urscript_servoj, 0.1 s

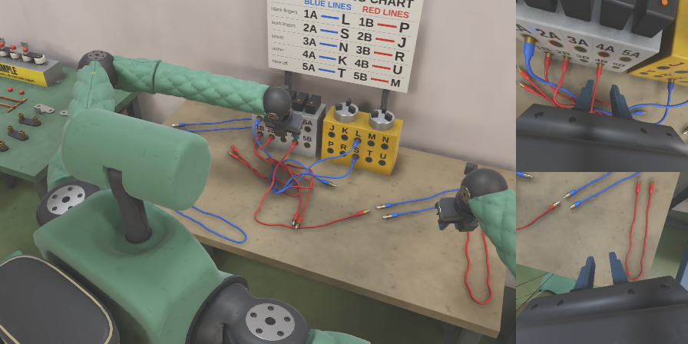R joints 77 73 -70 125 86 -74 11, 676 -332 179, 32 27 -91, 65 -76 0, 27. L joints 98 50 -103 115 61 -76 83, 804 228 126, 50 12 -86, 23 -97 0, 31. Torso joints 634. Base. Camera -256 -527 1076, 58 49 -65, 62 -78 -3
servoj([1.3375, 1.2705, -1.2219, 2.1734, 1.4977, -1.2860, 0.1962]) # right
rq_move(193) # right
servoj([1.7173, 0.8714, -1.7986, 2.0037, 1.0655, -1.3308, 1.4559]) # left
rq_move(183) # left
set_torso([0.634])
set_base([0.000, 0.000, 0.0000])

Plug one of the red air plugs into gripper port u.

servoj([1.3348, 1.2689, -1.2239, 2.1707, 1.4953, -1.2840, 0.1951]) # right
servoj([1.7156, 0.8258, -1.7877, 2.0337, 1.0793, -1.3156, 1.4188]) # left
rq_move(176) # left
set_torso([0.636])
set_base([0.000, 0.000, -0.0002])
